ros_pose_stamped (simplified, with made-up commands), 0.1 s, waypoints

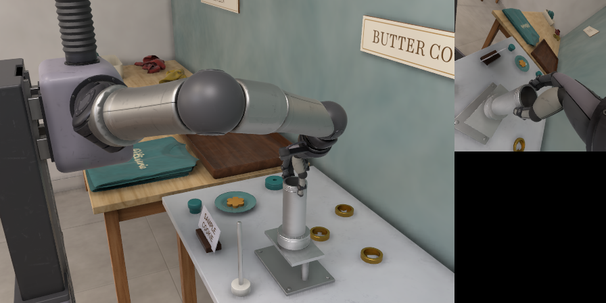R 431 -201 1013, -1 -1 -100, 6 100 -1, 43, tips 14 12 104, 20 67 105, 5 68 105, -8 36 47. Base. Camera -6 -982 1488, 31 86 -40, 93 -36 -3
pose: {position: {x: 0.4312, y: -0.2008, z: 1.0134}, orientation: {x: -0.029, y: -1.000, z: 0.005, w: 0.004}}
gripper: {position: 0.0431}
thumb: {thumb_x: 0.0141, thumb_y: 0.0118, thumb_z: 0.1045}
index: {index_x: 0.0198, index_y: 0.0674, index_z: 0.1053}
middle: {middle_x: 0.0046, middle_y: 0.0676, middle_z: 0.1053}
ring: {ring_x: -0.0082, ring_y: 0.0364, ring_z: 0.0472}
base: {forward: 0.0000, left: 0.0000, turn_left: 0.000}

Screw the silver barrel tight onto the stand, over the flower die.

pose: {position: {x: 0.4319, y: -0.2005, z: 1.0142}, orientation: {x: -0.386, y: -0.922, z: 0.001, w: 0.001}}
gripper: {position: 0.0288}
thumb: {thumb_x: 0.0141, thumb_y: 0.0157, thumb_z: 0.1039}
index: {index_x: 0.0200, index_y: 0.0655, index_z: 0.1053}
middle: {middle_x: 0.0046, middle_y: 0.0656, middle_z: 0.1048}
ring: {ring_x: -0.0081, ring_y: 0.0355, ring_z: 0.0471}
base: {forward: 0.0000, left: -0.0002, turn_left: 0.000}
